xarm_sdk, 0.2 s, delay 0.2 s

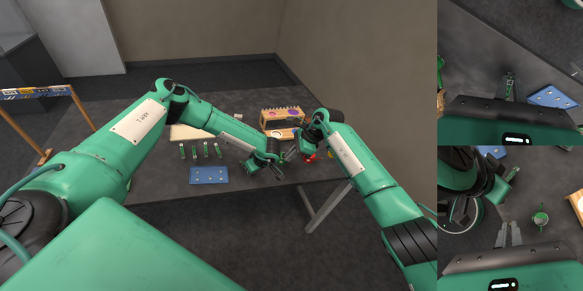R 698 59 143, -12 32 -94, 94 34 0, 8. L 641 177 34, 15 27 -95, -86 51 1, 14. Camera 127 42 725, 60 35 -72, 50 -86 0
right.set_servo_cartesian([697.5, 58.9, 142.6, 179.9, -19.9, 110.1])
right.set_gripper_position(61)
left.set_servo_cartesian([641.3, 177.0, 33.7, 179.5, 17.7, -120.6])
left.set_gripper_position(106)

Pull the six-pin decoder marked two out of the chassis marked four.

right.set_servo_cartesian([697.8, 59.0, 142.4, 179.9, -19.9, 110.1])
right.set_gripper_position(2)
left.set_servo_cartesian([641.4, 178.1, 30.7, 179.5, 17.8, -120.6])
left.set_gripper_position(0)
